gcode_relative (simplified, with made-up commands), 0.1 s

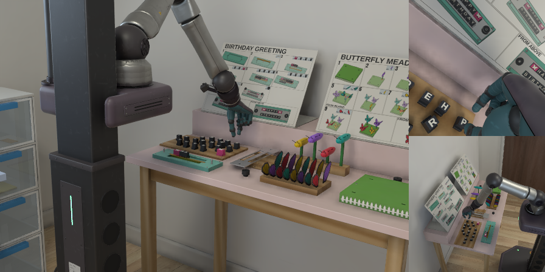R 605 -10 71, 0 0 -100, 100 1 0, 10, tips 15 29 124, 15 64 126, 6 44 74, -10 41 65, -22 39 60. Base. Camera -1005 -1054 589, 77 57 -27, 60 -80 2

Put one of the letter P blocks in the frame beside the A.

G91 G1 X0.0 Y-0.6 Z-6.3 A0.0 B0.0 C0.0 S9.2
